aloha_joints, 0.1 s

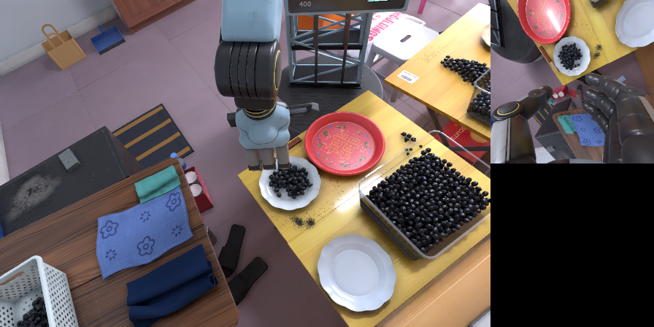R joints 10 34 6 98 -7 58 -11, 690 -75 334, -19 -3 -98, 96 18 -19, 57, tips 0 -49 176, 30 32 178, 0 32 178, -30 32 178. Torso joints 357. Camera 1063 55 896, -48 -27 -84, -22 96 -18
[0.171, 0.599, 0.102, 1.717, -0.126, 1.019, -0.193, 0.38, 0.000, -0.049, 0.176, 0.030, 0.032, 0.178, 0.000, 0.032, 0.178, -0.030, 0.032, 0.178, 0.357]

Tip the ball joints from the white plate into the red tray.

[0.165, 0.624, 0.065, 1.706, -0.077, 1.041, -0.067, 0.26, 0.000, -0.037, 0.176, 0.030, 0.027, 0.178, 0.000, 0.027, 0.178, -0.030, 0.027, 0.178, 0.357]
